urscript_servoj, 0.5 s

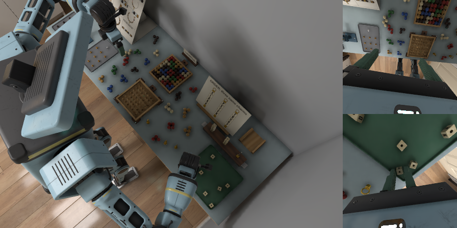R joints 30 70 -39 113 63 -79 63, 343 -409 26, -1 -1 -100, -46 -89 2, 23. L joints 107 47 -79 122 98 -100 75, 382 193 292, 0 0 -100, 0 -100 0, 110. Torso joints 487. Base. Camera 215 -527 1310, 17 29 -94, 82 -57 -3
servoj([0.5296, 1.2224, -0.6782, 1.9798, 1.0958, -1.3867, 1.1005]) # right
rq_move(202) # right
servoj([1.8609, 0.8275, -1.3754, 2.1259, 1.7070, -1.7450, 1.3137]) # left
rq_move(0) # left
set_torso([0.487])
set_base([0.000, 0.000, 0.0000])

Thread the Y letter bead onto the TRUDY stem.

servoj([0.5261, 1.2161, -0.6813, 1.9717, 1.0892, -1.3800, 1.0969]) # right
rq_move(255) # right
set_base([0.000, 0.000, 0.0003])
